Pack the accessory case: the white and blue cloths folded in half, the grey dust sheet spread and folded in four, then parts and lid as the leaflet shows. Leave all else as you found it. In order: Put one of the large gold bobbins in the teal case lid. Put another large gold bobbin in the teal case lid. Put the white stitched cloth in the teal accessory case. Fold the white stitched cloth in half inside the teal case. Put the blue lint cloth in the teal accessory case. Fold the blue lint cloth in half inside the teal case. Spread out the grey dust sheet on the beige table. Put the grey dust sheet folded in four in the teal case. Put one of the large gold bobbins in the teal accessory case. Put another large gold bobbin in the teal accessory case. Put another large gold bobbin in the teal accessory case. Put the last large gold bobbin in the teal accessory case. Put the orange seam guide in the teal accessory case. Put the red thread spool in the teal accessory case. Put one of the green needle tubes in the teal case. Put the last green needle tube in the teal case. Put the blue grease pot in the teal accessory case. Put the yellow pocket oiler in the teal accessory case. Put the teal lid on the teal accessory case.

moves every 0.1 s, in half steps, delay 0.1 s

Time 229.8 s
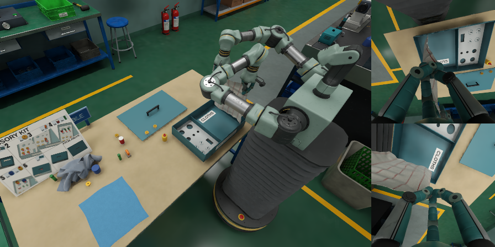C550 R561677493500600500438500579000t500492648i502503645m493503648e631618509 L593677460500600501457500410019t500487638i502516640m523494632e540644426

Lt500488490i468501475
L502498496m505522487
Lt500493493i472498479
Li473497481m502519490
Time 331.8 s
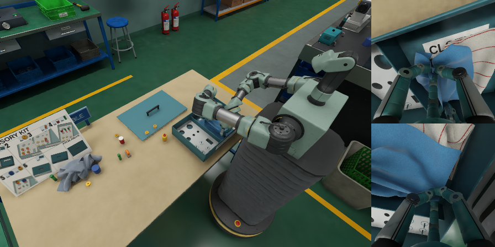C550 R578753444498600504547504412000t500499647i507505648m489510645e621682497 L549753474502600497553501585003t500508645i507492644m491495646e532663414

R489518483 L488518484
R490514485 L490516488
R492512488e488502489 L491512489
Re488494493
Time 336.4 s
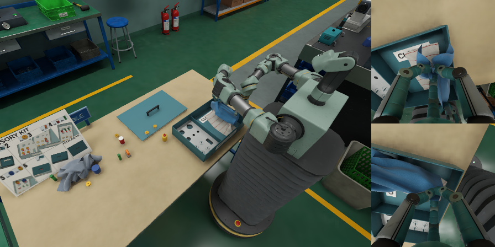C550 R600734472498600504547504412001t500498647i507505648m489509645e650663519 L572734501502600497553501585003t500508645i507492644m491495646e558654436

R484540479t500529478i464479466m530480475 L482540479
R483538477t500530477i463478464m531479473 L482538476
R478532473 L478532473
R476526470 L475526471
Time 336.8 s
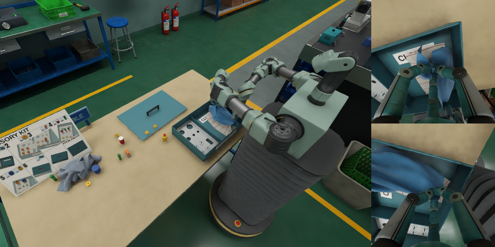C550 R598741469498600504547504412000t500498647i507505648m489509645e646668516 L569741498502600497553502585003t500508645i507492644m491495646e555659434

R471522466 L472520468
R471518466 L469518466
R470518464 L470516464
R470516464 L467516464
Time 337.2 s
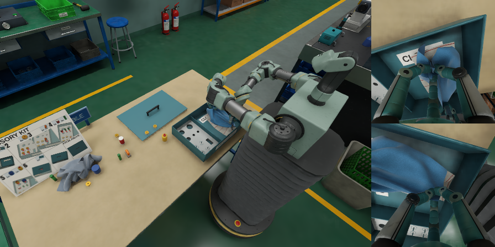C550 R593746464498600504547504412000t500498647i507505648m489509645e640672513 L564745494502600497553502585003t500508645i507492644m491495646e550661431

R470516464 L470516464e471518473
R470516464 L469516466
R470516464 L470516464
R470516464 L469514466
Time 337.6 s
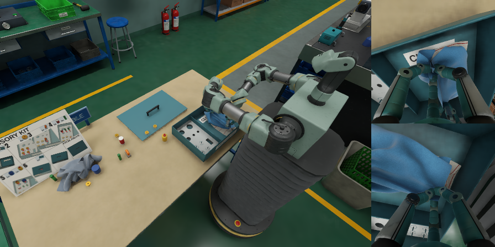C550 R587749459498600504547504412000t500498647i507505648m489509645e634675508 L559749488502600497553502585003t500508645i507492644m491495646e544663426

R471514466 L470514467
R471514466 L470512467
R471512466 L471512466
R471512466 L471512466
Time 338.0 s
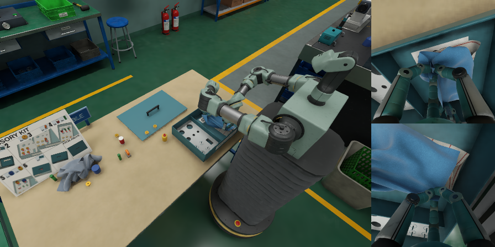C550 R582752453498600504547504412000t500498647i507505648m489509645e628678504 L553751483502600497553502585003t500508645i507492644m491495646e539664422

R471512466 L471512466
R472512468 L471512469
R472512468 L471512469
R473512470 L473512470
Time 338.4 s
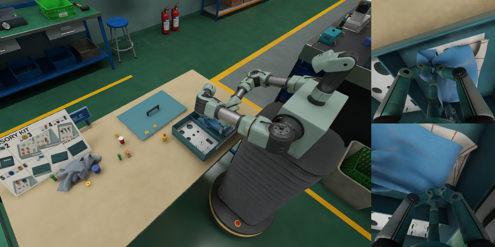C550 R577754448498600504547504412000t500498647i507505648m489509645e623680499 L548754478502600497553501585003t500508645i507492644m491495646e535665417

R478510473 L478510473
R484508479 L483508477
R491504487 L489504486
hold
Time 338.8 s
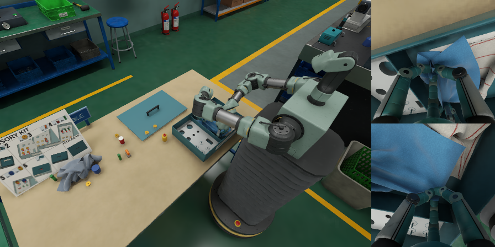C550 R573756444498600504547504412000t500498647i507505648m489509645e619682494 L544756474502600497553501585003t500508645i507492644m491495646e532666413

hold
R502498499
hold
hold
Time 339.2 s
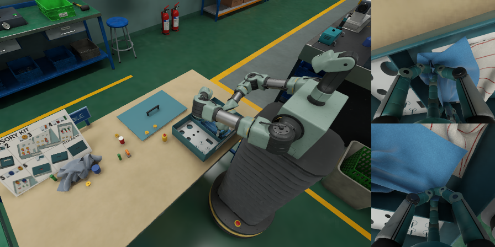C550 R572756444498600504547504412000t500498647i507505648m489509645e618683493 L543756473502600497553501585003t500508645i507492644m491495646e531666413

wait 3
R503496498 L502494499
R503494498 L504490500503500498500
R504492500 L504482500507500493500
R506490501 L507476500512500490500
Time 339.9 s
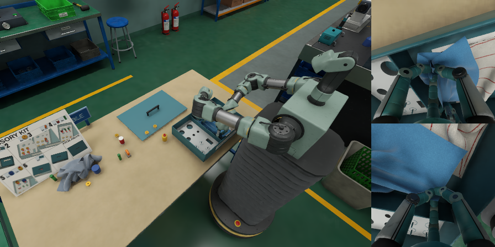C550 R572756444498600504547504412000t500498647i507505648m489509645e618683493 L543756473502600497553501585003t500508645i507492644m491495646e531666413

R506488501 L507468500516500485500
R506486501t500525482i468481472m526482480 L510464501518500484500
R507484503t500520487i475485480m519486487 L510462501519500481500
R507484503t500516490i480487485m514489491 L511460502519502481500
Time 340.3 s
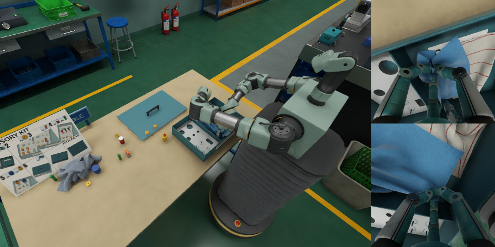C550 R573755444498600504547504412000t500498647i507505648m489509645e618682494 L545752474510599505552491585003t500508645i507492644m491495646e527665407

R508484505 L512462504520502480500
R508484505m515489491 L512464504522500479500
R508484505i479487485 L513468506524500478500
R509484506 L513470506524500475500
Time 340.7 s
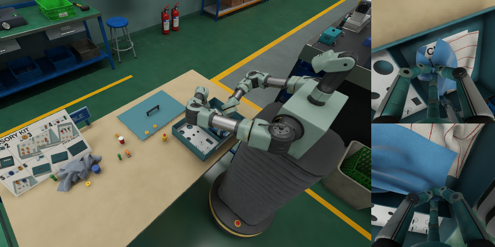C550 R574753445498600504547504412001t500498647i507505648m489509646e619680495 L547746475521596516551475582003t500508645i507492644m491495646e522665400

R510484508 L514474507526500474500
R511484510 L515476509528500473500
R513486509 L517476508529500472500i473519475
R513486509 L517478508529500472500
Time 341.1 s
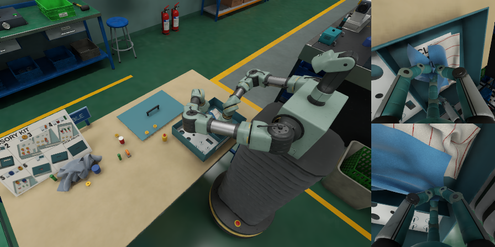C550 R575750446498600504547505412001t500498647i507505648m489509646e620678497 L549741477535589529546456578003t500508645i507492644m491495646e519670392

R513486509 L515480509528500473500
R512488507 L513482509524500478500
R509490506 L512484507520500483500
Rt500518489i477486483m517488489 L508488505514500489500
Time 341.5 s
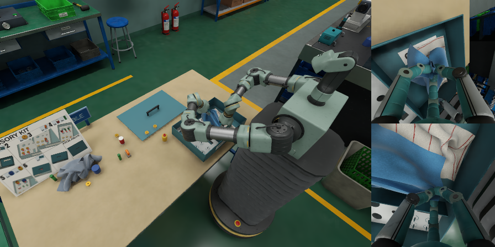C550 R576748448498600504547505412001t500498647i507505648m489509646e621677499 L552738479549577542538438569003t500508645i507492644m491495646e519677385

Rt500520487i474484480m520486486 L506492501507500493500
Rt500523485i471482476m523484483
Rt500526482i468481472m526482480 L503496501
Rt500528479i466479468m529481476
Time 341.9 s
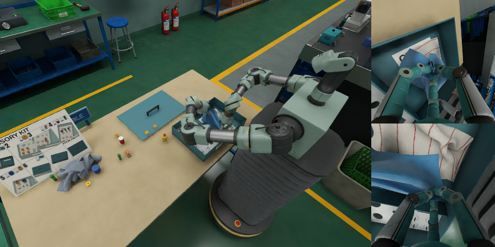C550 R577748448498600504547504412001t500498647i507505648m489509646e622677500 L553737479553571546534433566003t500508645i507492644m491495646e519679383

Rt500530477i463478464m531479473
hold
hold
hold
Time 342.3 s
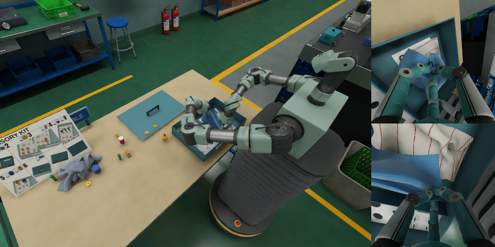C550 R577748448498600504547505412000t500498647i506505648m489509645e622677499 L553737479553571546534433566003t500508645i507492644m491495646e519679383

hold
hold
hold
hold
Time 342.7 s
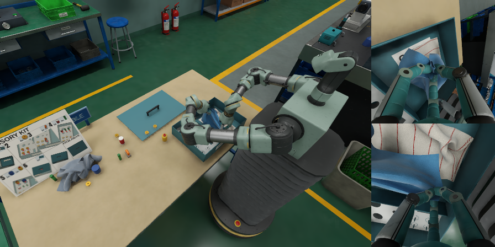C550 R577748448498600504547505412000t500498647i506505648m489509645e622677499 L553737479553571546534433566003t500508645i507492644m491495646e519679383

hold
hold
hold
hold
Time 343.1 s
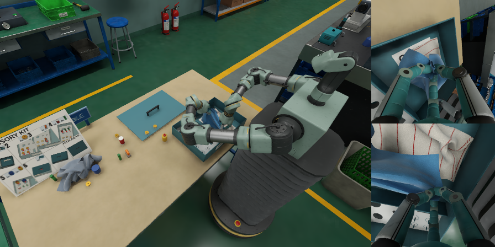C550 R577748448498600504547505412000t500498647i506505648m489509645e622677499 L553737479553571546534433566003t500508645i507492644m491495646e519679383

R504496500
R506494501 L503496501
R512490507 L508496505502500499500
R520484513 L513494509503500498500
R530476521 L520494516505500497500
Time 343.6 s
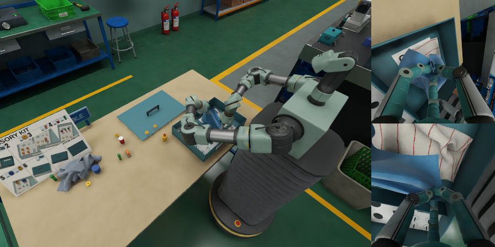C550 R577747449498600504547505412000t500498647i506505648m489509645e622676500 L553737479553571546534433565003t500508645i507492644m491495646e519679383

R537468528t500528479i466479467m529481476 L523492521506498494500
R542464532t500523484i472483476m523484483 L527492523506498494500
R543464534t500517490i479487484m516488490 L527494523506500494500
R538472530t500516491i480487486m515489491 L525498520506500494500
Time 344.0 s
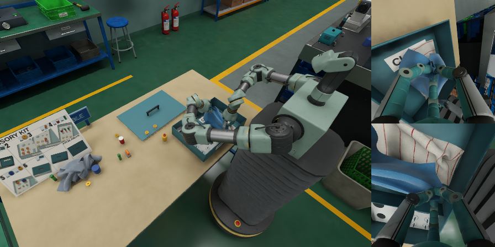C550 R582743453498600504547505412000t500498647i507505648m489509645e627673505 L556736483555568548532430564003t500508645i507492644m491495646e521681385

R531482523 L519504514506500494500
R518498513i479487485 L510512508
R509512504 L504520502
R502522496 L499526498
